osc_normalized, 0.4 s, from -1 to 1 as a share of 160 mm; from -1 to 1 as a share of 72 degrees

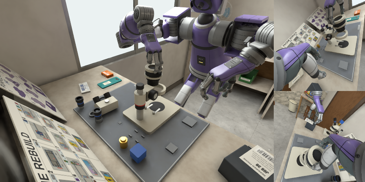R 453 -34 234, 1 0 -100, 46 89 0, 66, tips 15 7 125, 24 90 125, 6 88 125, -10 43 56. L 445 239 216, 0 0 -100, -77 64 0, 54, tips 15 -12 124, 23 -81 125, 6 -82 125, -10 -40 66. Base. Camera 932 361 514, -58 -60 -55, -72 69 -1

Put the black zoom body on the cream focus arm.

[-0.019, 0.118, -0.144, -0.004, -0.002, 0.025, -0.08, 0.000, 0.000, 0.000, 0.000, 0.000, 0.000, 0.000, 0.000, 0.000, 0.000, 0.000, 0.000, 0.000, 0.000, 0.000, 0.000, 0.000, 0.000, -0.14, 0.000, 0.000, 0.000, 0.000, 0.000, 0.000, 0.000, 0.000, 0.000, 0.000, 0.000, 0.000, 0.000, 0.000, 0.000]
